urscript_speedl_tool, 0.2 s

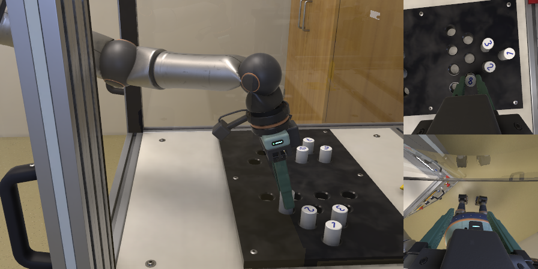R -367 46 417, 0 100 0, -67 0 -74, 80. L 148 396 646, 26 97 1, 5 0 -100, 24. Camera 438, 0 39 92, 100 0 0

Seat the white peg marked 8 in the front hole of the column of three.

speedl(in_tool([0.000, 0.000, 0.000, 0.00, 0.00, 0.00]), a=5) # right
rq_move(0) # right
speedl(in_tool([-0.007, 0.002, 0.021, 0.00, 0.00, 0.00]), a=5) # left
rq_move(255) # left
